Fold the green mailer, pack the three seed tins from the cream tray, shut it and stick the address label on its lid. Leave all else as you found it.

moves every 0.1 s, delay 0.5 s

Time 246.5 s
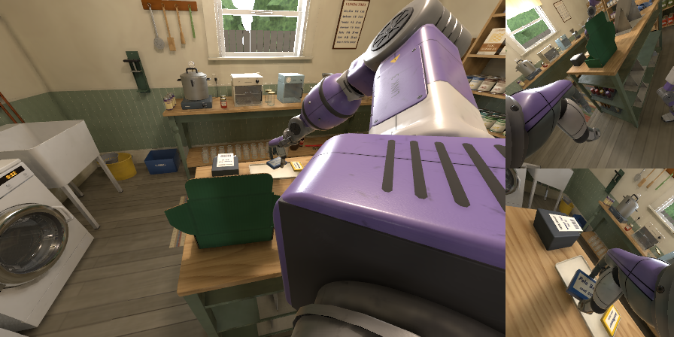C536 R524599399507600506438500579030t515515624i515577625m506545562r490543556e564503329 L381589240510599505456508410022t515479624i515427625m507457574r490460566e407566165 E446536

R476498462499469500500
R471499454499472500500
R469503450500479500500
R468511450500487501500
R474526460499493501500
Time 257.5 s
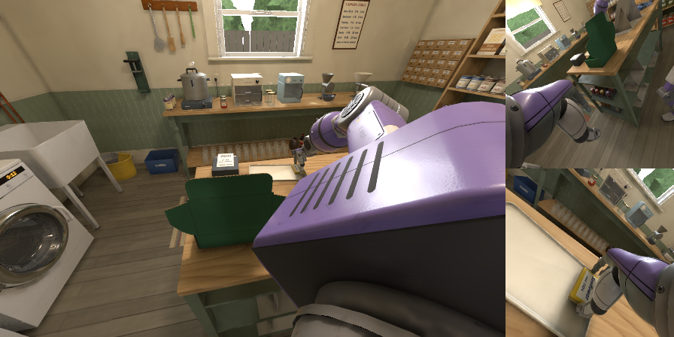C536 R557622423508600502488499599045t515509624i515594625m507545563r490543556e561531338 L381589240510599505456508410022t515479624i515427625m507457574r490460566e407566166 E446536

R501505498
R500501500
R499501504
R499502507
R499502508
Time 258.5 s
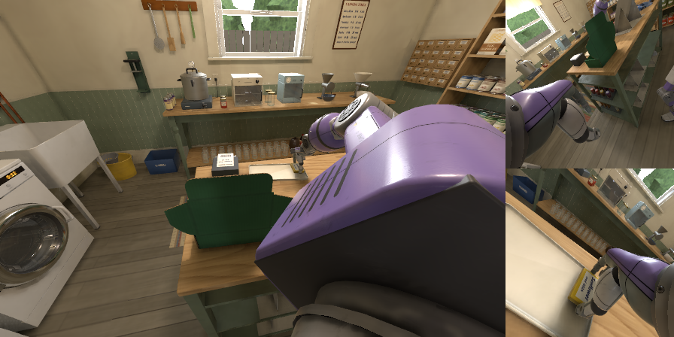C536 R556622426508600502488499599045t515508624i515592625m507545563r490543556e561534339 L381589240510599505456508410022t515479624i515427625m507457574r490460566e407566165 E446536

hold
R500502500t501514500i501486501
Rt500505500i500495500
R500501500t500499500i500501500
Ri500502500
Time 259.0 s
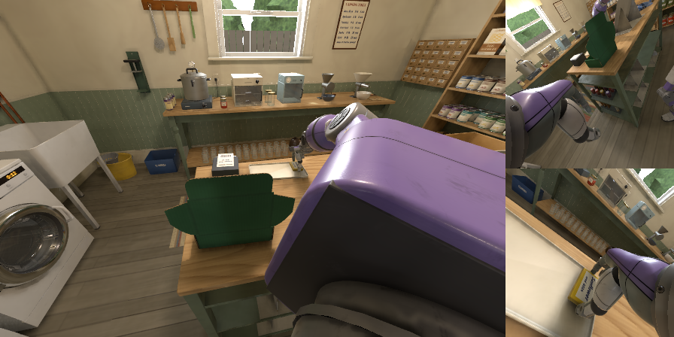C536 R556622429508600502488499599045t515508624i515592625m507545563r490543556e557539340 L381589240510599505456508410022t515479624i515427625m507457574r490460566e407566166 E446536

Rt500499500i500503500
R500500499t500498500i500503500
R500498499t500493500i500506500m500499502r500499502
R500496500t500489500i501510499m500499506r500499505
R500495500t500491500m500498507r500499505
R500494500i501501500m500499507r500499505
Ri500496501m500500506r500499505
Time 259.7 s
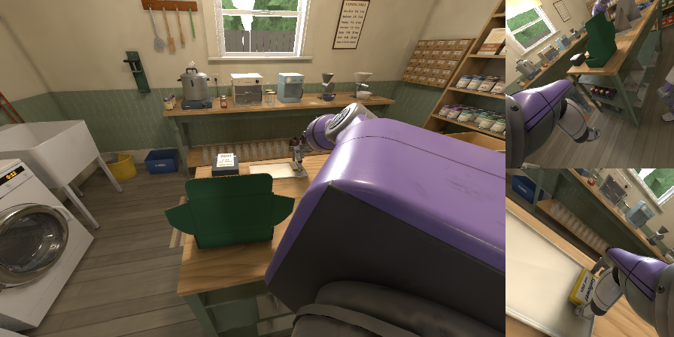C536 R556622429508600502488499599049t515505624i514594625m507545563r490543556e557539340 L381589240510599505456508410022t515479624i515427625m507457574r490460566e407566165 E446536

Rt500501500r500499504
Rt500501500r500499503
hold
Rt500503500i500497500
R500502500500501500500t500506500i500494500r500500501
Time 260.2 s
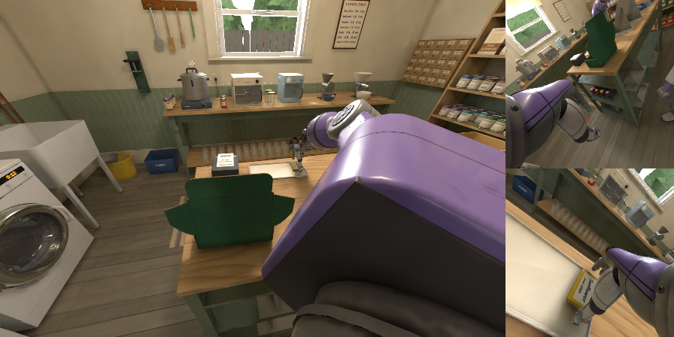C536 R556620429509600501488500599064t515494624i515603624m507543570r490542561e558537339 L381589240510599505456508410022t515479624i515427625m507457574r490460566e407566165 E446536

R500503500500502500500
R500504500500503500500
R499504499500503500500t500511501i500490501m500500499r500500498
R500502497t500501500i500499500m500500501r501500500
R500500495
R501501493t500497500r500500501
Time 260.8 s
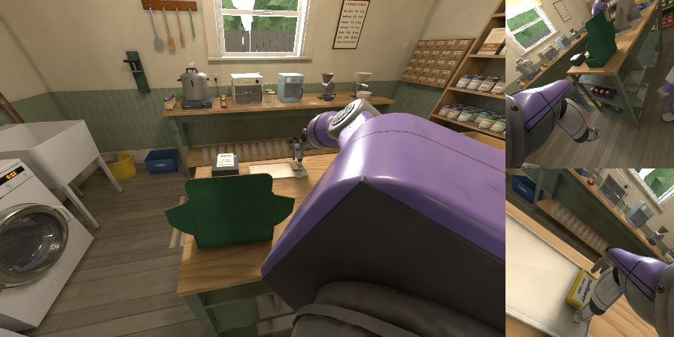C536 R556620429509600501489500599057t515498624i515596625m507543574r490540566e558537340 L381589240510599505456508410022t515479624i515427625m507457574r490460566e407566165 E446536

R501500493
R501500493
R500500494
R500500496
hold
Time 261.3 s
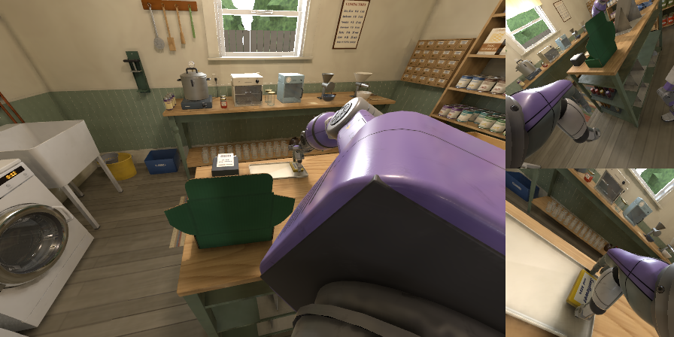C536 R556621428509600501493500600049t515503625i515592625m507543574r490540566e558536340 L381589240510599505456508410022t515479624i515427625m507457574r490460566e407566165 E446536

hold
hold
R500502500
R500504500
R501505500
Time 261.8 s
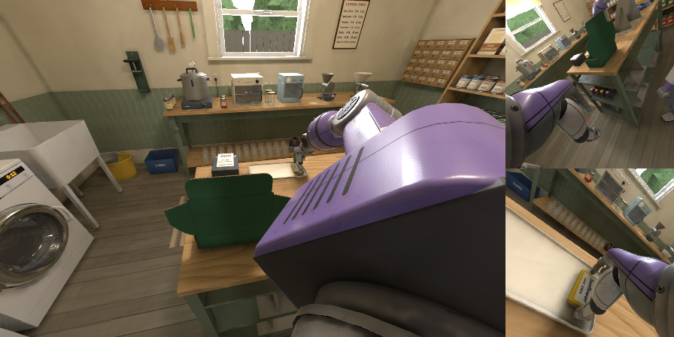C536 R556621425508600501492500600051t515501625i515592625m506543575r490540566e560532339 L381589240510599505456508410022t515479624i515427625m507457574r490460566e407566165 E446536

R500505500500501500500
hold
hold
hold
Rt500503500i500494500
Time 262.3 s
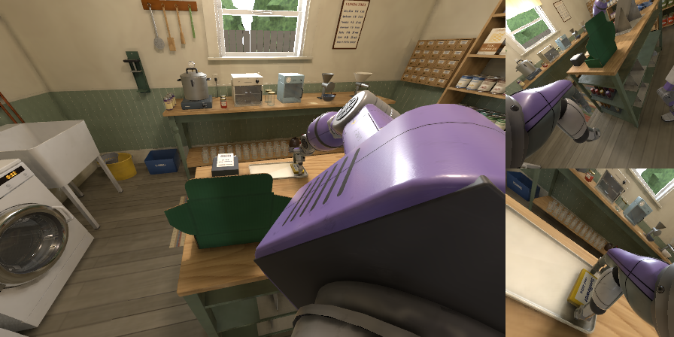C536 R556623425509600500492500600051t515501625i515592625m506543575r490540566e559533339 L381589240510599505456508410022t515479624i515427625m507457574r490460566e407566165 E446536

hold
Rt500503500
Rm500500499
Rt500510501i501490501m500500497r500500498
Rt500516500i501483500r500500497
Rt500518500i501482500m500500497
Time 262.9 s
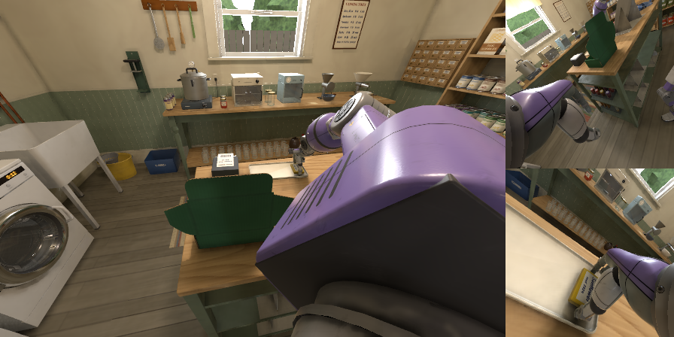C536 R556623425509600500493500600049t515502625i515590625m506543575r490540566e559534339 L381589240510599505456508410022t515479624i515427625m507457574r490460566e407566165 E446536

Ri501482499m500500497r500500497
Ri501481499m500500497r500500497
Rm500500497
Rm500500497r500500497
R500493499
R499480499500499500500i501482499m500500497r500501497e501480499
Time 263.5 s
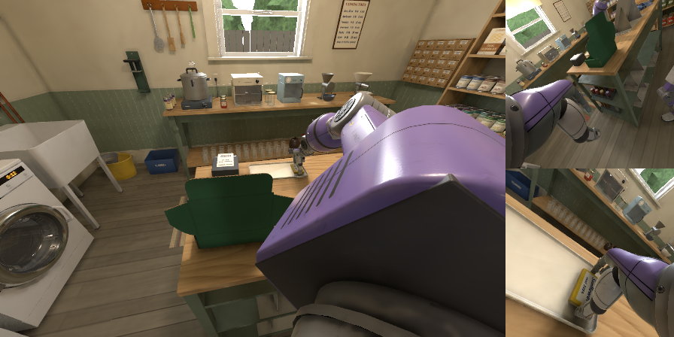C536 R556623425509600501493500600047t515504625i515589625m507544571r490540563e559533339 L381589240510599505456508410022t515479624i515427625m507457574r490460566e407566165 E446536

R498470499e500473498 Le500499499
R499467498m500500497r500501498e502472495
R493467491499496500500e504468493
R482468480500489500500
R475471469500484500500t501517500m500501499r500501499
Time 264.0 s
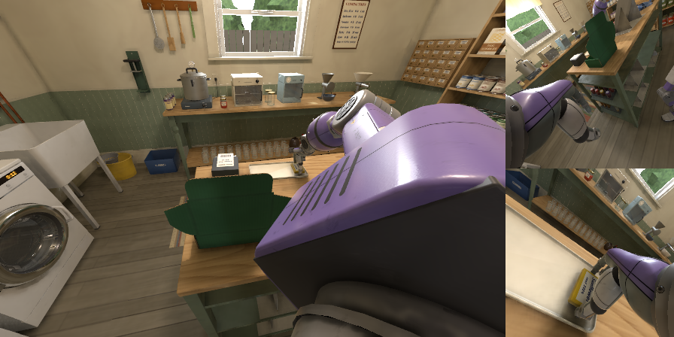C536 R556621424509600500493500600047t515504625i515588625m507544567r490540559e559532339 L381589240510599505456508410022t515479624i515427625m507457574r490460566e407566165 E446536

R469479461499477499500
R466488457499470499500
R467495460499467500500
R467498462499466501500
R468499465499466501500e531522486
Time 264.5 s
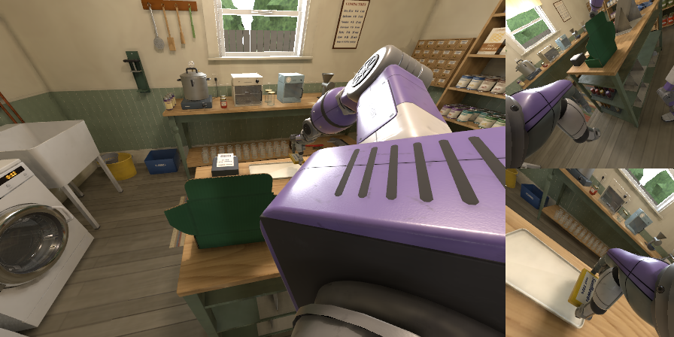C536 R550604418508600502481499598047t515504625i515588625m507544564r490542557e560514335 L381589240510599505456508410022t515479624i515427625m507457574r490460566e407566165 E446536

R467498465499465500500
R468498465499465500500
R468498464499465500500
R469498464499465500500
R467498463499466500500
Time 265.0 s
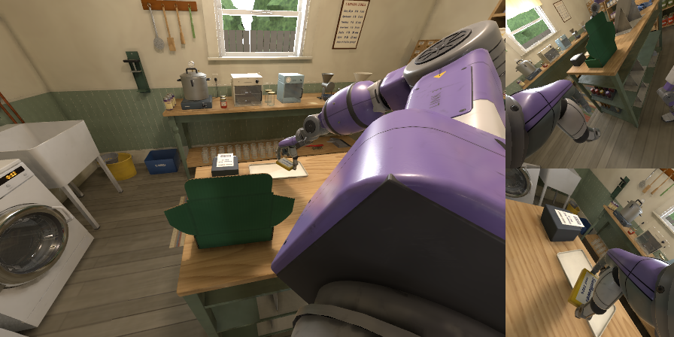C536 R533599397506600507432500573047t515503625i515588625m507545563r490543556e576509324 L381589240510599505456508410022t515479624i515427625m507457574r490460566e407566165 E446536

R463498459499470501500
R460500454500475501500
R458503451500482500500
R462511456499490500500e488504511
R472531468499495500500
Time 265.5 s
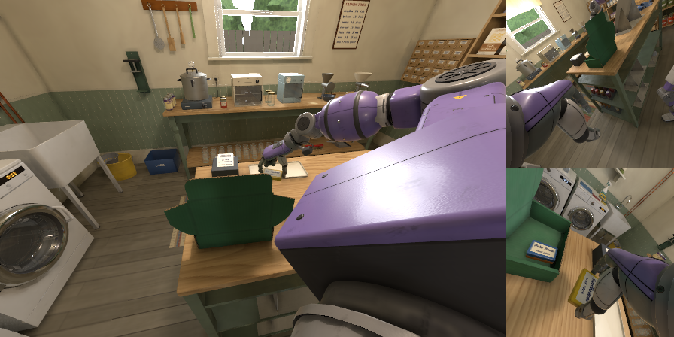C536 R514598375501600509401500510047t515503625i515588625m507545563r490543556e584520322 L381589240510599505456508410022t515479624i515427625m507457574r490460566e407566165 E446536

R484546481500497500500
R493535492
R498517498
R500508500
R501507500
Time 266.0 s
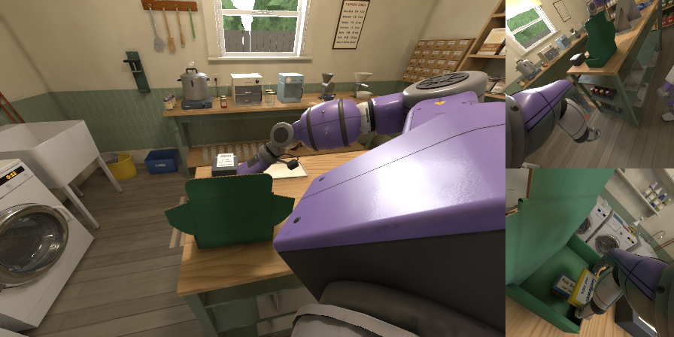C536 R496601353499600509402500482047t515503625i515588625m507545563r490543556e580522326 L381589240510599504456508410022t515479624i515427625m507457574r490460566e407566165 E446536

R500505500
hold
hold
hold
Rt500512500i501488500
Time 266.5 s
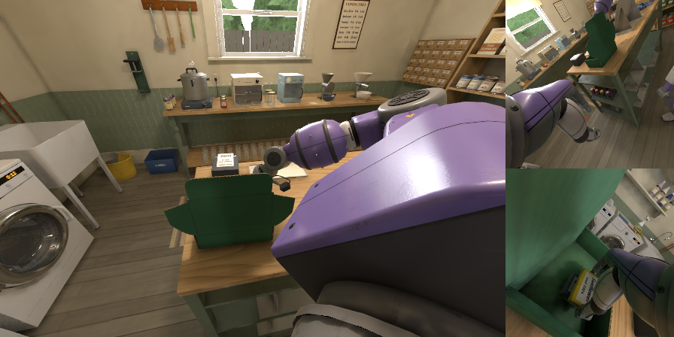C536 R493615350498600509402500480047t515503625i515588625m507545563r490543556e576529330 L381589240510599505456508410022t515479624i515427625m507457574r490460566e407566165 E446536

R500501501t500504500i500496500
Rt500499500i500501500
Rt500499500i500502500
Rt500498500i500502500
Rt500498500i500502500
Rt500497500i500502500
Rt500498500i500504500m500499503r500499503
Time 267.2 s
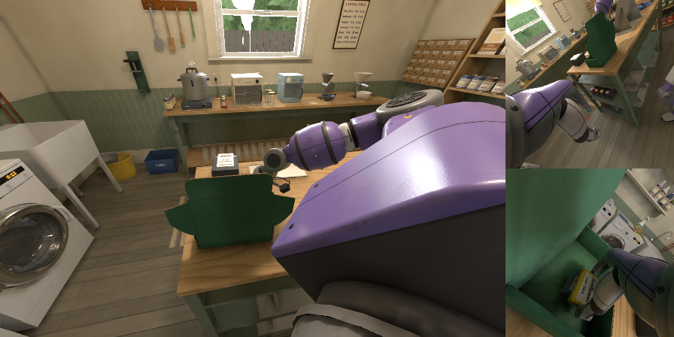C536 R493616350498600509402500480049t515503625i515588625m507545563r490543556e576530330 L381589240510599505456508410022t515479624i515427625m507457574r490460566e407566165 E446536

Rt500499500m500499507r500499505
Rm500499508r500499506
R500495500m500500506r500499506
R500473500m500500505r500499505
R500450500
R499439500499500501500
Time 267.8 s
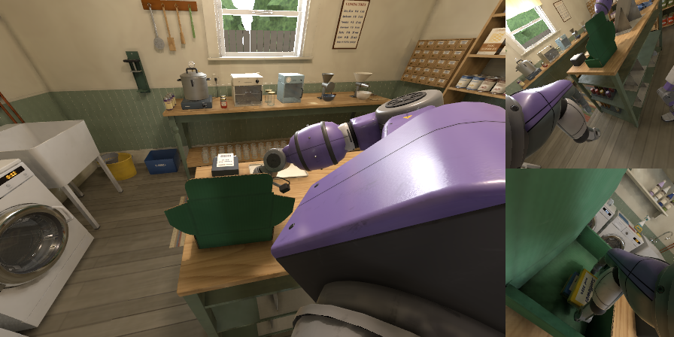C536 R493616350498600509402500480055t515499625i515593625m507544563r490542556e576530330 L381589240510599505456508410022t515479624i515427625m507457574r490460566e407566165 E446536

R498439501498500501500r500500501
R497439504497500502500
R496439505496500502500
R495439505495499502500
R494439505495499503500
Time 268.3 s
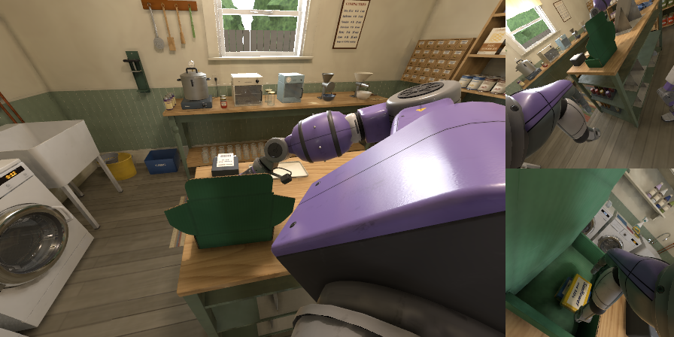C536 R493604350498600509402500480055t515498625i515595625m507543573r490540565e578525328 L381589240510599505456508410022t515479624i515427625m507457574r490460566e407566165 E446536

R494439505496500503500
R495443505496500502500
R498466503497500501500
R499490501
hold
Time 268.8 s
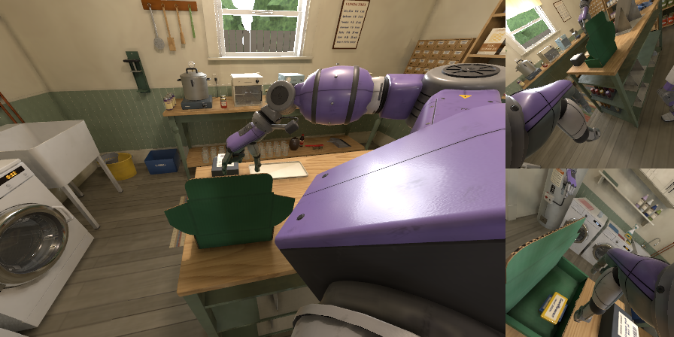C536 R491570351495600504402496480055t515498625i515595625m507543574r490540566e581519324 L381589240510599505456508410022t515479624i515427625m507457574r490460566e407566165 E446536

hold
hold
hold
R499501501
hold
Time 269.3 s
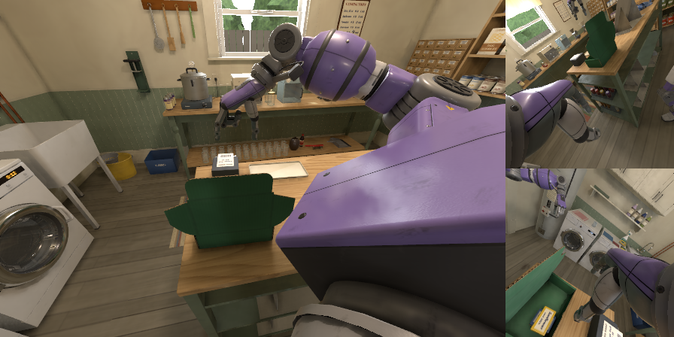C536 R489548353491600498402491480055t515498625i515595625m507543574r490540566e577524328 L381589240510599504456508410022t515479624i515427625m507457574r490460566e407566165 E446536

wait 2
B500500497
B501501490
B503502480
B504502468
B505502457
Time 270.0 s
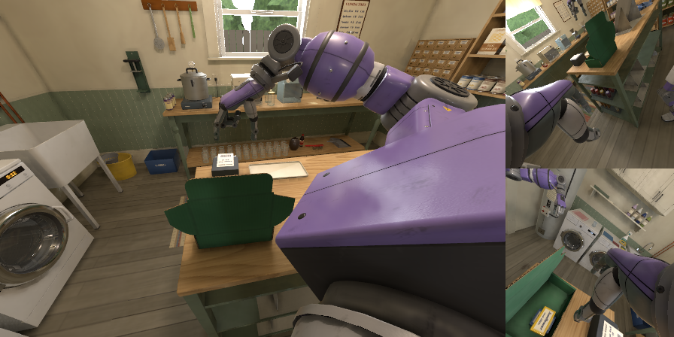C536 R489548353492600498402491480055t515498625i515595625m507543574r490540566e577524328 L381589240510599505456508410022t515479624i515427625m507457574r490460566e407566165 E446536

B506503449
B507504442
B508504434
B509505428
B509505426
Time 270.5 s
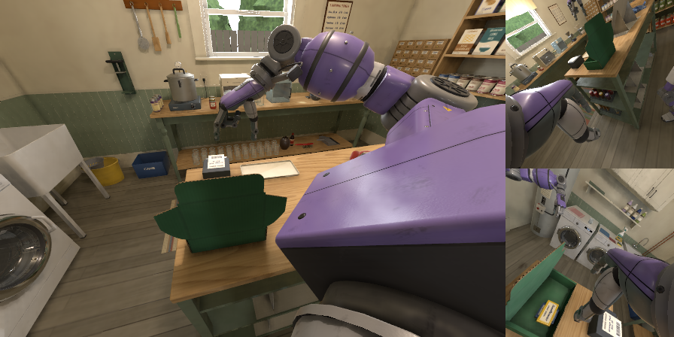C536 R489548353492600498402491480055t515498625i515595625m507543574r490540566e577524328 L381589240510599505456508410022t515479624i515427625m507457574r490460566e407566165 E446536

B509505422
B509504424
B509504423
B509504426
B508504431
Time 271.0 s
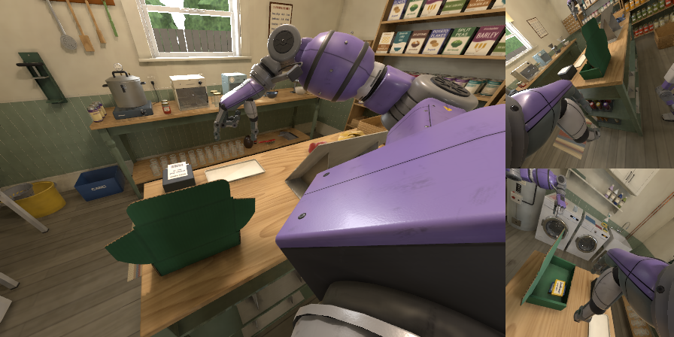C536 R489548353491600498402491480055t515498625i515595625m507543574r490540566e574524330 L381589240510599504456508410022t515479624i515427625m507457574r490460566e410566162 E446536

B508504437
B507504443
B506503452
B505503460
B503502470
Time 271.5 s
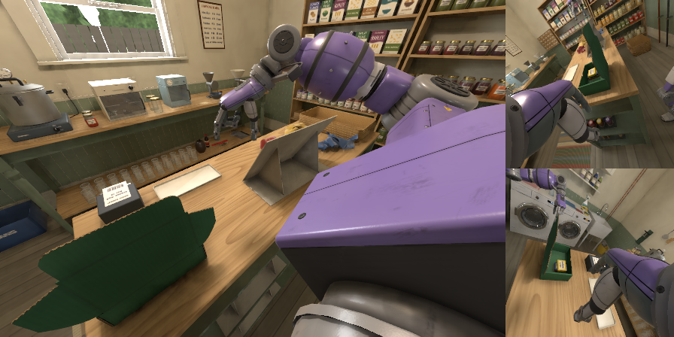C536 R489548353491600498402491480055t515498625i515595625m507543574r490540566e575524330 L381589240510599504456508410022t515479624i515427625m507457574r490460566e409566162 E446536

B502501481
B501501492
hold
hold
hold
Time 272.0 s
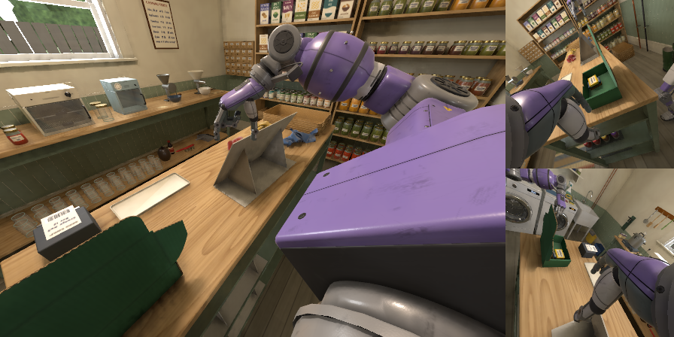C536 R489548353491600498402491480055t515498625i515595625m507543574r490540566e576524329 L381589240510599504456508410022t515479624i515427625m507457574r490460566e408566164 E446536

hold
E501500
E515502
E542508
E576514
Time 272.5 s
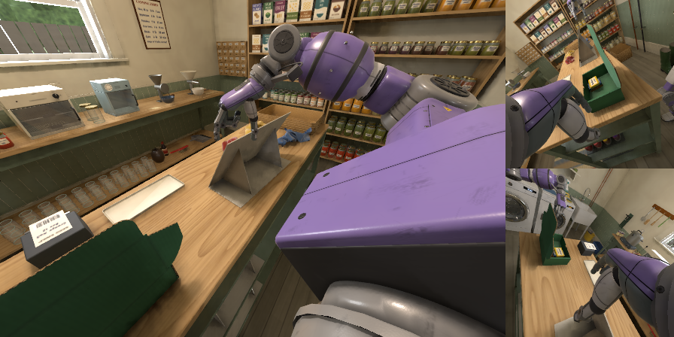C536 R489548353492600498402491480055t515498625i515595625m507543574r490540566e577524328 L381589240510599505456508410022t515479624i515427625m507457574r490460566e407566165 E446536

E607520
E628524
E634525
E625524
E603520
E569513
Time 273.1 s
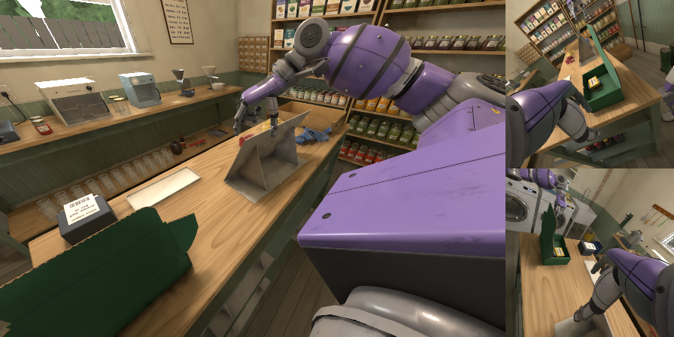C537 R507547354491600499401491495055t515498625i515595625m507543574r490540566e591524316 L384589258510599503444508418022t515479624i515427625m507457574r490460566e399566180 E454537

hold
hold
hold
hold
hold
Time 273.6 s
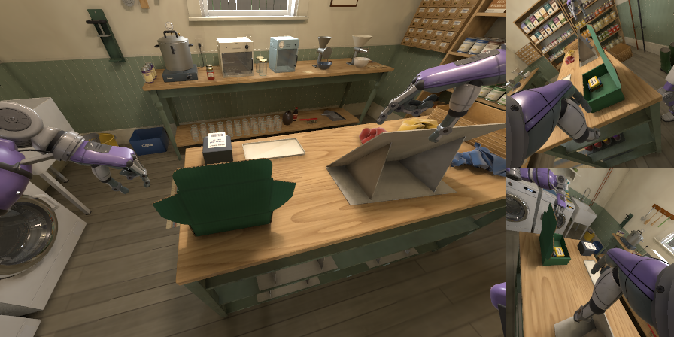C544 R584545323493600505419491558055t515498625i515595625m507543574r490540566e626521242 L428586326510599496405508471022t515479624i515427625m507457574r490460566e391563255 E493544

hold
R497500500499501501500i501499500 L504501501t500499500
R481501503492508506500t500505500i501493500 L524504506498503499500t500495500i500505500
R464503505485516512500t500511500i500488500 L546508512497506498500
R459505507483519514500t500511500i500487500 L555511515497506498500t500499500i500502500
R456505506482520515500t500510500i500494500 L556514514497506498500t500495499i500505499
R455504505482520515500t500509500i500495500 L546525511497505498500t500499500i500501500
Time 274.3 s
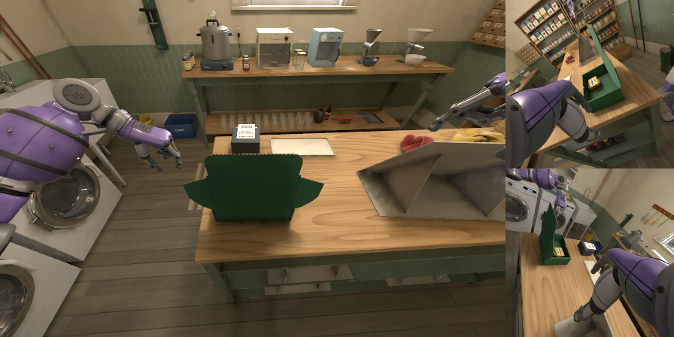C546 R595544312493600506427491568055t515498625i515595625m507543574r490540566e626520226 L440585334509599495402508483022t515479624i515427625m507457574r490460566e395563269 E500546

R456504505482520514500t500501500i500497500 L533535508498504498500t500496499i500505499
R456505504482519514500t500506499i500489499m500500498r500500498 L516525504t500492498i501508498m500500497r500500497
R455505504482520515500t500501500i500498500m500500501r500500501 L505510501t500501500i500499500m499500500r500501500
R456505504482520515500t500504500i500496500m499500500r500499500 Lr500500501
R456505503482520515500t500501500i500504500m500500501r500500501 Lm500500502
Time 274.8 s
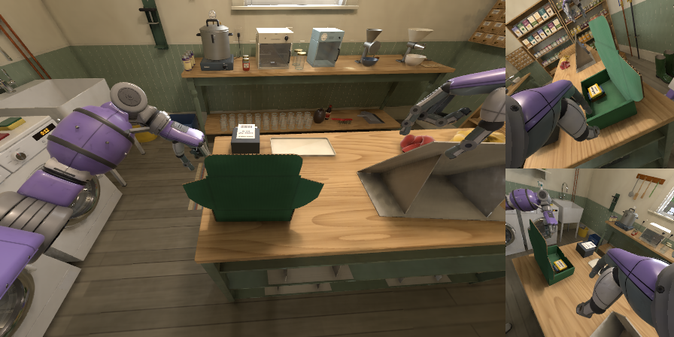C546 R576546313472595485449498586037t515510625i515581625m507543574r490540566e626534239 L463590340512599489401511492016t515475624i515431625m507457574r490460566e409567281 E500546

R456505503483520515500t500501500
R460505503484518514500t500499500i500503500
R475503501490511509500t500499500
R492501500496504504500e500499501
hold
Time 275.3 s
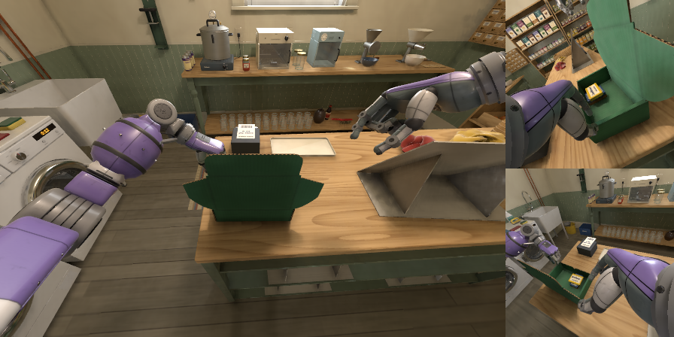C546 R551548315441575471481521596028t515516624i515575625m506543574r490540566e622545252 L472600342513598486401512495011t515471624i516434625m506457573r490460565e417570284 E500546

hold
hold
hold
hold
R500500500 L499500501
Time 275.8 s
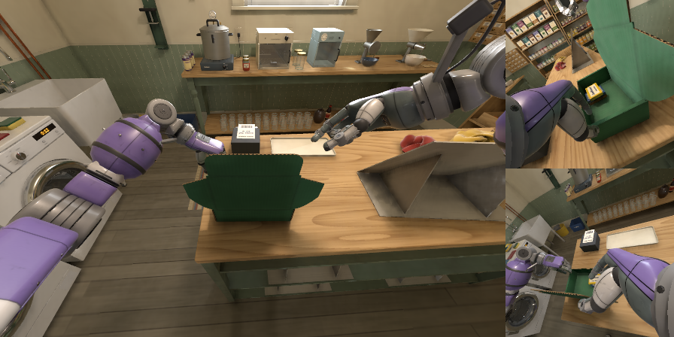C546 R534549316421555473498541591029t515516624i515578625m507543574r490540566e619549258 L472600342513598486401512495014t515474624i516432625m506457574r490460566e416570284 E500546

hold
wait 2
L500510500
L500520500
L500525499
L500522500
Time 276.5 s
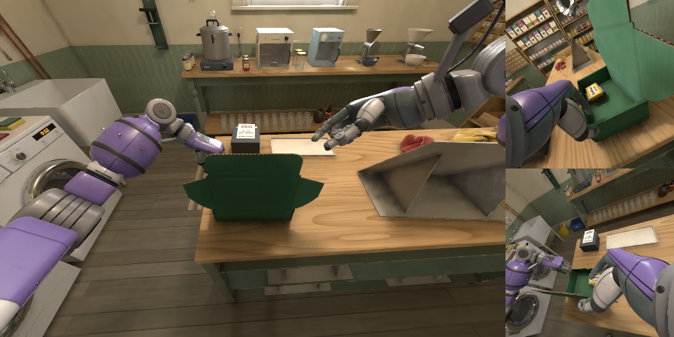C546 R534549316421555474498541591030t515516624i515578625m507543574r490540566e619548258 L472600342513598486401512495014t515474624i516432625m506457574r490460566e416570284 E500546

L500514500
hold
hold
hold
L499501500t500496500i500503500
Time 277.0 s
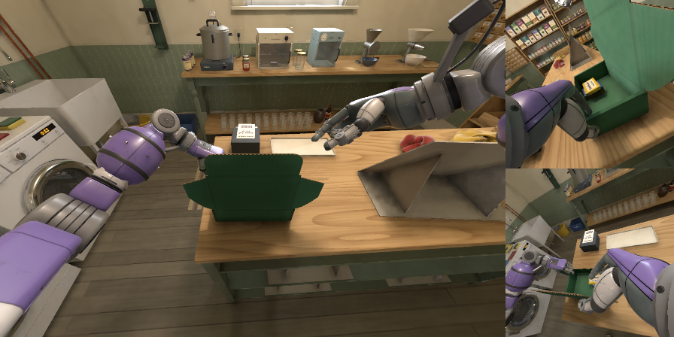C546 R534549316421555474498541591030t515516624i515578625m507543574r490540566e619548258 L472608342513598486401512495014t515474624i516432625m506457574r490460566e417573283 E500546

hold
L500501500i500503500
L500501500t500497500i500503500
L500502500t500497500i500503500
L500503500i500504500
L500505500t500497500i500504500
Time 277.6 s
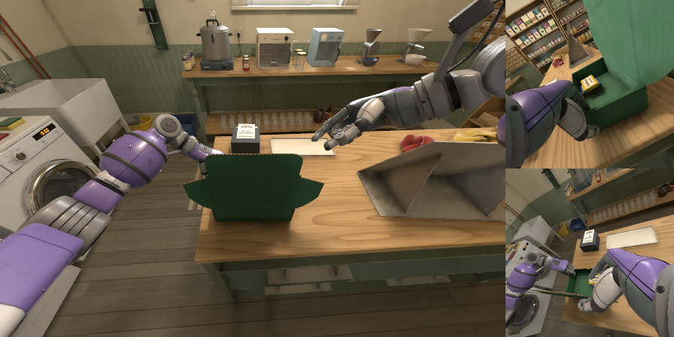C546 R534549316421555474498541591030t515516624i515578625m507543574r490540566e619548258 L471611342513598486401512495012t515472624i516434625m506457574r490460566e418574283 E500546

L500508500t499497500i500504500
L500510500i500504500
L500511500t499497500i500504500
L500511500t500499500i500504500
L500512500t500501500i500505500
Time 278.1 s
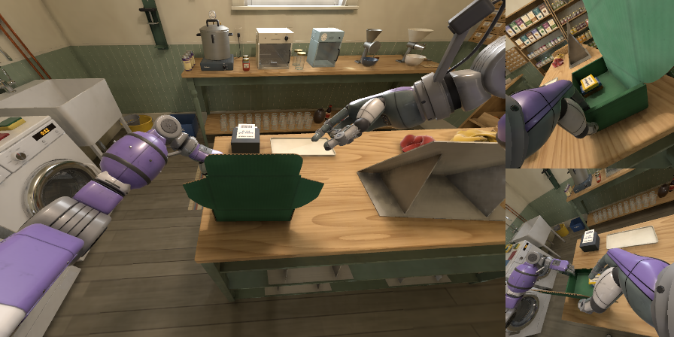C546 R534549316421555474498541591030t515516624i515578625m507543574r490540566e619548258 L471611342513598487401513495005t516467624i516438625m507457573r490460566e418574283 E500546

Lt501496499i501504499r500500499
L499512500t501488497i502510496m500500503r500500497
Lt502481493i503516492m500499500
Lt502480493i503517492m500499498r500500497
R498500502t500503500i500498500 Lt502479492i503517492m500499498r500500497
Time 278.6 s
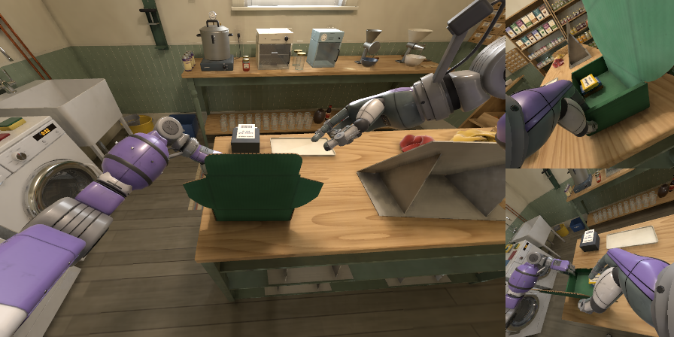C546 R534549316421555474498541591030t515516624i515578625m507543574r490540566e619548258 L472612343514598488401513495001t515466624i516443626m507457569r490460566e418575283 E500546

R493504499t500505500i500495500 Lm500500498
R487509497t500505500 Lr500500497
R485510496t500505500i500496500 Lt502480493m500501499r500500497
R485510496501500499500t500504500i500496500
R485510496t500504500i500496500 Lm500501499r500499497
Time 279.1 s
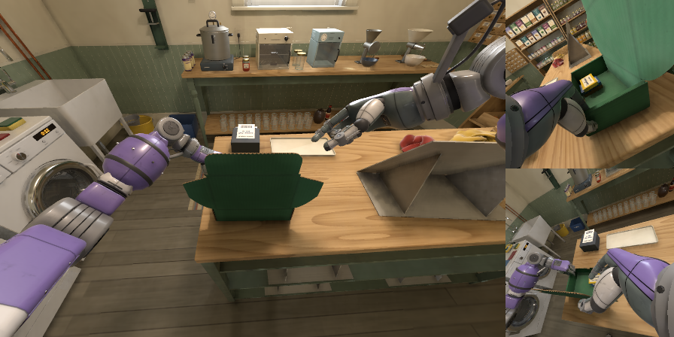C546 R534549316421555474498541591029t515516624i515578625m507543574r490540566e619548258 L472613343513598488401513495000t515465624i516446624m507454566r490460563e418575283 E500546

R485510496t500504500i500496500
R485510497t500504500i500496500
R486510498t500505500i500496500 Lm500502499r500499499
R491508506497501501500t500505500i500496500
R497504516495501502500t500505500i500496500
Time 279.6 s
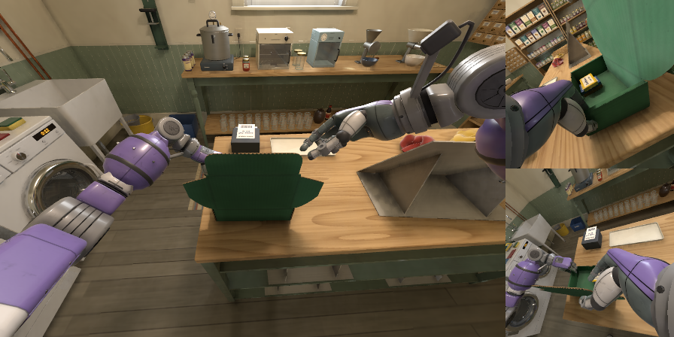C546 R527553314421556474499540592020t515523625i515572625m507543574r490540566e618551260 L472613343513598487401512495000t515465624i517446624m507453564r490460559e419575283 E500546

R500503520494501501500t500504500i500496500
R500503520494501501500t500505500i500496500
R500503520494501501500t499505500i500496500
R500503520492501502500t499500499i500496500
R500505519488502503500i501495500
